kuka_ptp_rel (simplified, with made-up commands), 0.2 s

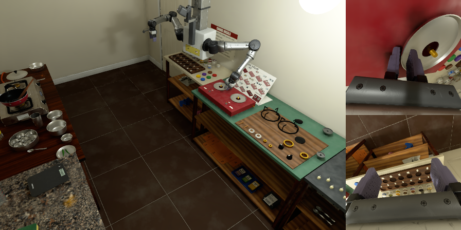R joints 69 124 -63 132 105 -89 28, 199 -529 1138, 0 0 -100, -29 -96 0, 94. L joints 74 131 -128 131 90 -46 -12, 44 463 876, 0 -37 -93, 0 -93 37, 16. Torso joints 372. Base. Camera 1771 1627 2165, -51 -59 -63, -75 66 -1

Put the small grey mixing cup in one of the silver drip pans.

R: PTP_REL {A1 0.00, A2 -0.08, A3 0.24, A4 0.02, A5 0.16, A6 -0.14, A7 0.14}
L: PTP_REL {A1 -1.97, A2 3.10, A3 7.38, A4 -1.49, A5 5.96, A6 -4.70, A7 -5.16}
SET_torso({t1 -1.3})
